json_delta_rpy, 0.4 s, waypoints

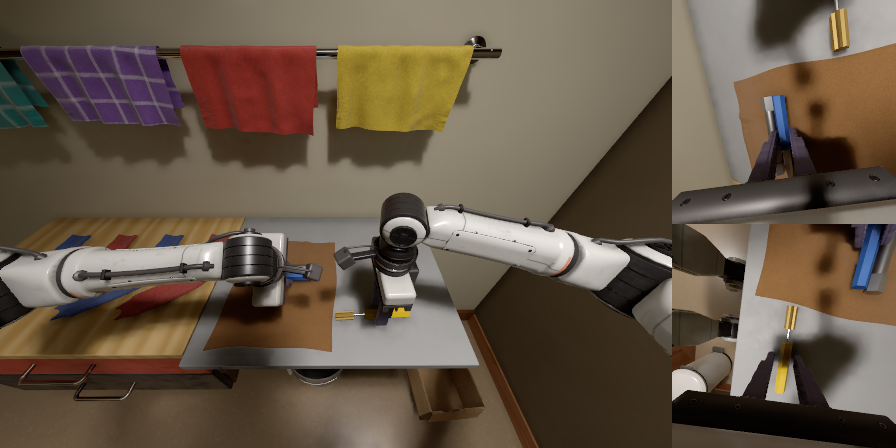R 391 -94 792, 0 0 -100, 100 5 0, 35. L 480 121 792, 50 0 -86, -86 -1 -50, 21. Base. Head 0 42. Camera 154 0 1257, 74 0 -67, 0 -100 0

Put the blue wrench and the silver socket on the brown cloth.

{"right": {"position": {"x": -0.3, "y": 0.4, "z": -12.3}, "grip": 0.25}, "left": {"position": {"x": 3.7, "y": 0.1, "z": -6.3}, "rotation": {"roll": 0.0, "pitch": -0.1, "yaw": 0.0}, "grip": 0.13}}
